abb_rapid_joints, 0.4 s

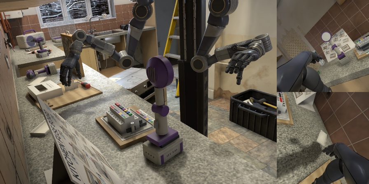R joints 68 30 -27 96 39 -91 -42, 440 -458 1050, 3 -9 -100, 98 20 1, 94, tips 15 -8 124, 21 101 126, 4 102 125, -12 102 122, -27 97 106. L joints 77 -17 3 124 80 -99 -74, 317 309 1090, 62 -17 -77, -74 21 -64, 96, tips 15 12 123, 21 -106 124, 4 -106 125, -13 -107 122, -28 -104 102. Torso joints 729. Base. Camera 1220 451 1402, -78 -51 -37, -51 85 -10
T_ROB_R: MoveAbsJ [68.0,30.2,-27.3,95.7,39.0,-91.2,-41.6], vmax, fine, tool0;
T_ROB_R: g_MoveTo 94.4;
T_ROB_R: Set_thumb [15.3,-7.8,124.4];
T_ROB_R: Set_index [20.9,101.5,125.5];
T_ROB_R: Set_middle [4.1,101.7,125.2];
T_ROB_R: Set_ring [-12.3,101.8,121.7];
T_ROB_R: Set_little [-27.3,97.4,105.8];
T_ROB_L: MoveAbsJ [77.4,-16.8,2.9,123.9,80.1,-98.8,-74.4], vmax, fine, tool0;
T_ROB_L: g_MoveTo 96.0;
T_ROB_L: Set_thumb [15.1,12.0,123.1];
T_ROB_L: Set_index [21.1,-105.7,124.2];
T_ROB_L: Set_middle [4.0,-106.2,125.3];
T_ROB_L: Set_ring [-12.5,-106.9,121.5];
T_ROB_L: Set_little [-28.1,-104.4,102.2];
Set_torso [729.4];
Set_base [0.0,0.0,0.0];

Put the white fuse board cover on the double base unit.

T_ROB_R: MoveAbsJ [72.9,37.7,-23.5,83.6,39.9,-88.6,-42.4], vmax, fine, tool0;
T_ROB_R: g_MoveTo 94.2;
T_ROB_R: Set_thumb [15.4,-7.8,124.4];
T_ROB_R: Set_index [21.0,101.5,125.5];
T_ROB_R: Set_ring [-12.2,101.6,121.7];
T_ROB_R: Set_little [-28.1,100.7,103.9];
T_ROB_L: MoveAbsJ [77.4,-16.7,2.9,124.0,80.1,-98.9,-74.3], vmax, fine, tool0;
Set_base [-0.1,-0.1,0.0];
